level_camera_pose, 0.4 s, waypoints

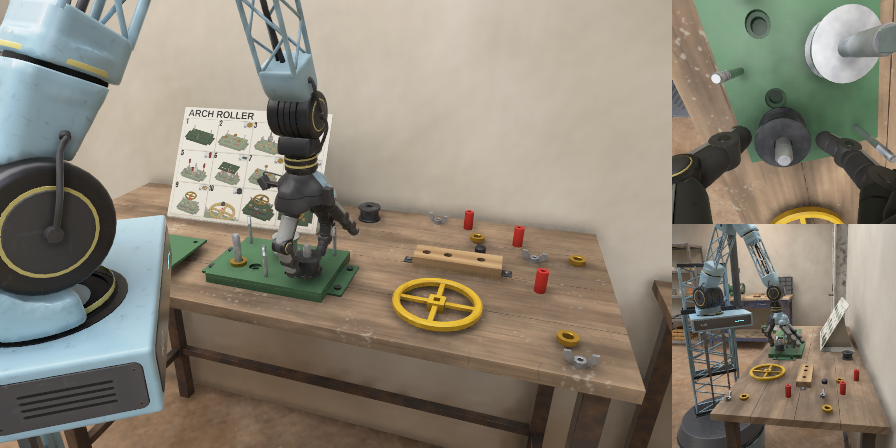R -61 443 856, 2 100 3, 56 -4 83, 69, tips 0 -47 176, 30 123 158, 0 45 178, -30 123 159. Base. Camera 510, 0 40 92, 100 1 0
R485611464502600503556496583069t500500500i500500500m500500500r500500500 B500500500

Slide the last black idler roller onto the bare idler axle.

R489596472t500499500i500501499r500501499
